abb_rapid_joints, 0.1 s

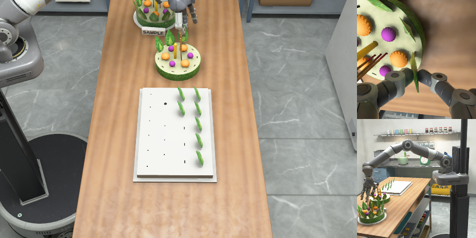R joints -2 59 12 63 -52 75 -51, 768 18 113, 3 -29 -96, 61 77 -21, 3, tips 0 -16 175, 30 97 176, 0 10 178, -30 97 176. Torso joints 868. Base. Camera 183 -1234 1293, 25 55 -80, 92 -40 1
MoveAbsJ [-1.6,58.6,12.3,62.7,-52.0,75.1,-50.7], vmax, fine, tool0;
g_MoveTo 2.7;
Set_thumb [0.0,-15.8,175.2];
Set_index [30.3,97.0,175.8];
Set_middle [0.0,10.1,177.5];
Set_ring [-30.3,96.9,175.9];
Set_torso [868.2];
Set_base [0.0,0.0,0.0];

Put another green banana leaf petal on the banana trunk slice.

MoveAbsJ [-1.6,59.1,12.3,62.9,-51.9,74.3,-50.1], vmax, fine, tool0;
g_MoveTo 0.0;
Set_thumb [0.0,-8.4,172.3];
Set_index [30.3,97.4,175.7];
Set_middle [0.0,-0.1,173.1];
Set_ring [-30.3,97.4,175.7];
